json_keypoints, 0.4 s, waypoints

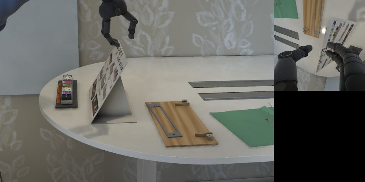R 688 -154 1393, 38 10 -92, -91 18 -36, 45, tips 0 -34 176, 15 34 179, -15 33 178. Base. Camera 26 -1664 1728, 41 85 -32, 90 -43 2
{"arm": {"points": [642.4, -166.2, 1503.4, 718.3, -160.1, 1405.1, 658.7, -148.2, 1381.4], "thumb": [0.0, -34.3, 176.3], "index": [15.2, 33.8, 178.6], "middle": [-15.2, 33.2, 177.7]}, "base": [0.0, 0.0, 0.000]}

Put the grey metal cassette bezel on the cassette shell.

{"arm": {"points": [731.8, -241.7, 1478.9, 803.1, -245.8, 1377.1, 742.6, -232.9, 1355.3], "thumb": [0.0, -34.6, 176.3], "index": [15.2, 33.7, 178.6], "middle": [-15.2, 33.3, 177.6]}}
